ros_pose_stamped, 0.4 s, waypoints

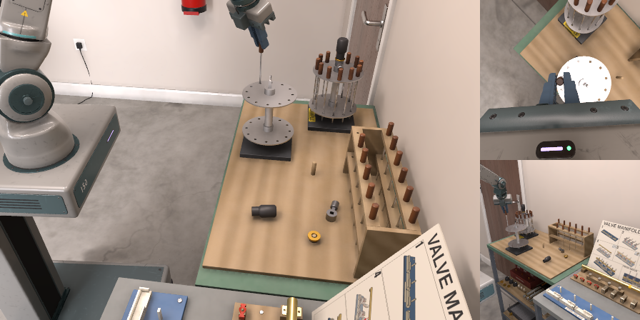R 562 270 293, 30 30 -91, 71 -71 0, 11. Camera 554 -733 691, -4 79 -61, 100 5 0
pose: {position: {x: 0.5619, y: 0.2699, z: 0.2930}, orientation: {x: -0.901, y: -0.374, z: -0.201, w: 0.083}}
gripper: {position: 0.0108}

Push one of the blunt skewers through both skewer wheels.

pose: {position: {x: 0.5618, y: 0.2694, z: 0.2311}, orientation: {x: -0.901, y: -0.375, z: -0.201, w: 0.083}}
gripper: {position: 0.0003}
